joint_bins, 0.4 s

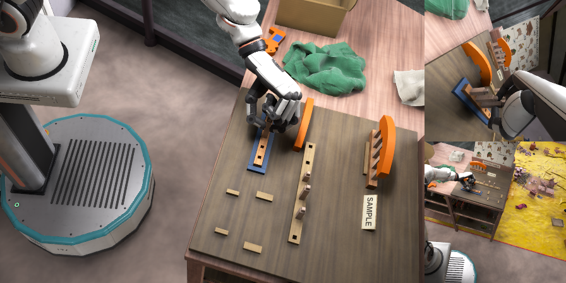R joints 2 29 103 -94 49 55, 697 -196 78, -13 -61 -78, 95 -31 9, 0, tips 23 51 154, 26 79 156, 9 64 89, -15 61 80, -31 59 73. Torso joints 532. Base. Camera 554 -720 838, 1 54 -84, 100 6 5

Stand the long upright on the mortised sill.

130 130 131 122 123 139 0 129 132 126 128 126 126 128 128 128 128 128 128 128 128 128 128 128 128 128
